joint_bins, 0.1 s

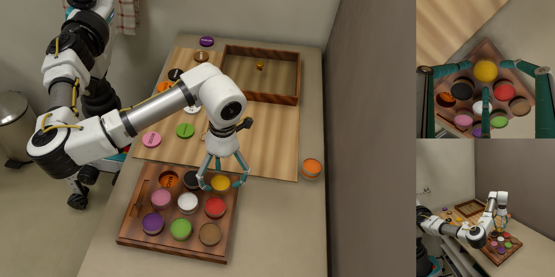R joints 121 71 -90 107 98 -104 107, 583 -445 71, 1 -3 -100, 33 -94 3, 65, tips 0 -39 200, 34 20 199, -34 20 200. Torso joints 168. Base. Camera 650 -950 870, -12 62 -78, 98 19 -1

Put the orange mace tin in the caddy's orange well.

130 118 125 118 128 131 113 97 128 128 128 129 128 128 128 128 128 128 128 128 128
